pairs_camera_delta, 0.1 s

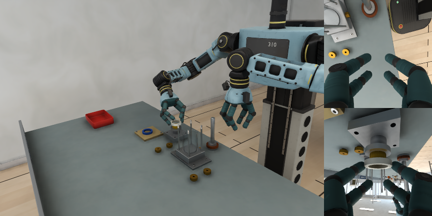R 61 48 1053, 28 83 -48, 95 -17 26, 43, tips 18 -29 131, 19 30 131, -19 18 129, -19 -18 129. L 258 53 834, 6 93 37, 95 -17 26, 23, tips 18 20 131, 19 -19 131, -19 -19 131, -19 19 131. Base. Camera 530, -6 -93 -37

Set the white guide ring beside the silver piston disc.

R: position x=+1 y=+10 z=+3 rotation rx=+0.1 ry=+0.0 rz=+0.0 grip=-15 thumb thumb_x=+0 thumb_y=+4 thumb_z=-1 index index_x=+0 index_y=-7 index_z=-1 middle middle_x=+0 middle_y=+6 middle_z=+1 ring ring_x=+0 ring_y=-6 ring_z=+1 | L: position x=+0 y=+0 z=+0 grip=+1 thumb thumb_x=+0 thumb_y=+0 thumb_z=+0 index index_x=+0 index_y=+0 index_z=+0 middle middle_x=+0 middle_y=+0 middle_z=+0 ring ring_x=+0 ring_y=+0 ring_z=+0 | base forward=+0 left=+0 turn_left=+0.0
